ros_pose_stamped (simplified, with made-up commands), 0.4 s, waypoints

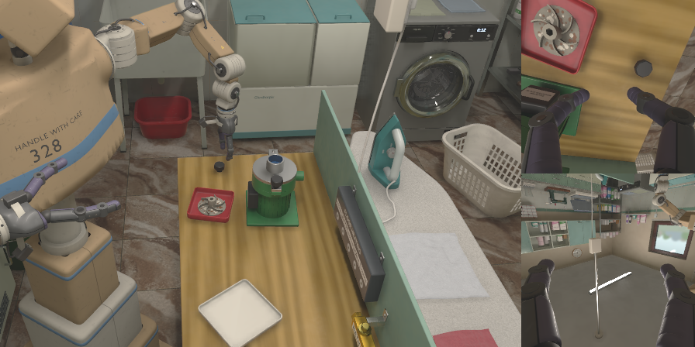R 363 -210 619, 23 97 -7, -97 24 4, 126, tips 0 -74 146, 0 74 147. L 196 542 142, -1 0 -100, -74 68 0, 46, tips 0 32 146, 0 -31 146. Base. Camera 926 -703 1226, -34 70 -63, 88 47 5
right_pose: {position: {x: 0.3629, y: -0.2104, z: 0.6195}, orientation: {x: -0.441, y: 0.584, z: 0.432, w: 0.527}}
right_gripper: {position: 0.1261}
right_thumb: {thumb_x: 0.0000, thumb_y: -0.0744, thumb_z: 0.1461}
right_index: {index_x: 0.0000, index_y: 0.0736, index_z: 0.1467}
left_pose: {position: {x: 0.1956, y: 0.5417, z: 0.1422}, orientation: {x: 0.402, y: -0.916, z: 0.001, w: 0.004}}
left_gripper: {position: 0.0456}
left_thumb: {thumb_x: 0.0000, thumb_y: 0.0315, thumb_z: 0.1455}
left_index: {index_x: 0.0000, index_y: -0.0306, index_z: 0.1464}
base: {forward: 0.0000, left: 0.0000, turn_left: 0.000}

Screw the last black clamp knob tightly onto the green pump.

right_pose: {position: {x: 0.3630, y: -0.2101, z: 0.6195}, orientation: {x: -0.441, y: 0.584, z: 0.432, w: 0.527}}
left_pose: {position: {x: 0.1395, y: 0.5958, z: 0.0578}, orientation: {x: 0.551, y: -0.834, z: -0.001, w: 0.002}}
left_gripper: {position: 0.0461}
left_thumb: {thumb_x: 0.0000, thumb_y: 0.0317, thumb_z: 0.1455}
left_index: {index_x: 0.0000, index_y: -0.0312, index_z: 0.1464}
